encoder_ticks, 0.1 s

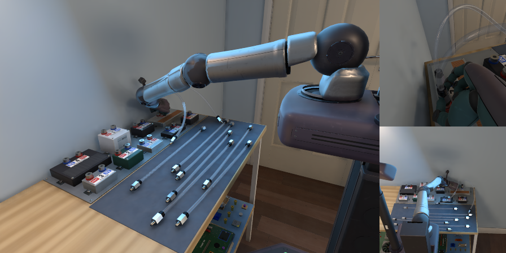R joints -5 100 -56 25 1 53 151, 788 -239 46, 60 -33 -73, -50 -87 -1, 6, tips 19 33 106, 19 62 107, 7 45 62, -11 43 56, -22 42 51. Torso joints 755. Base. Camera 85 650 451, 46 -79 -40, -87 -49 -3
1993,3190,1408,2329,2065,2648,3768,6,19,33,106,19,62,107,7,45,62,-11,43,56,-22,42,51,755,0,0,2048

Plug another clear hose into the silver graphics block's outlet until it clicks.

2002,3204,1407,2305,2065,2657,3775,0,20,55,92,23,38,91,7,45,62,-11,43,55,-22,42,51,754,0,0,2048
